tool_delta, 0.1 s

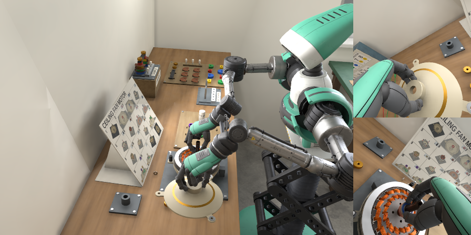R 105 805 1093, -2 100 -1, -100 -2 10, 16, tips 16 30 124, 23 61 125, 7 61 124, -10 40 66, -21 39 60. L 74 703 778, 0 100 -1, 99 1 14, 38, tips 15 -20 125, 24 -73 126, 6 -74 125, -10 -43 56, -22 -42 51. Base. Camera 926, 2 52 85, 100 -3 0

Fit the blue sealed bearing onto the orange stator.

R501502501500500500485t501507498i500499500m500502503r500500500l500500500 L500497501500500500485t501479495i499510498m500511497r500500500l500500500 B500500500
